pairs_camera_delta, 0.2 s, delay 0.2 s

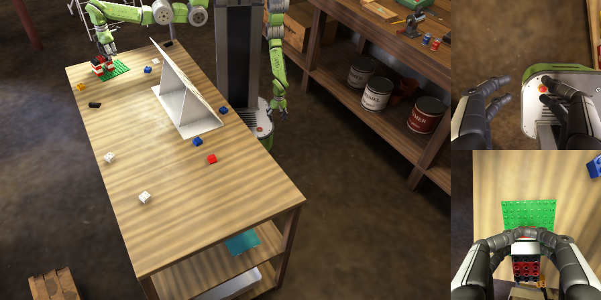R -596 -485 1819, 1 68 73, 66 55 -52, 0, tips 18 -8 140, 18 2 137, -18 28 146, -18 -29 146. L 307 -193 2121, 2 68 73, -100 5 -2, 49, tips 18 33 146, 18 -33 146, -18 -33 146, -18 33 146. Base. Camera 1865, -2 -68 -73

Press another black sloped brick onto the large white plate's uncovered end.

R: position x=+0 y=-2 z=-1 grip=+57 thumb thumb_x=+0 thumb_y=-31 thumb_z=+6 index index_x=+0 index_y=+36 index_z=+9 middle middle_x=+0 middle_y=+8 middle_z=+0 ring ring_x=+0 ring_y=-7 ring_z=+0 | L: position x=+0 y=+0 z=+0 rotation rx=+0.0 ry=+0.0 rz=+0.0 grip=+1 thumb thumb_x=+0 thumb_y=+0 thumb_z=+0 index index_x=+0 index_y=-1 index_z=+0 middle middle_x=+0 middle_y=-1 middle_z=+0 ring ring_x=+0 ring_y=+1 ring_z=+0 | base forward=+0 left=+0 turn_left=+0.0
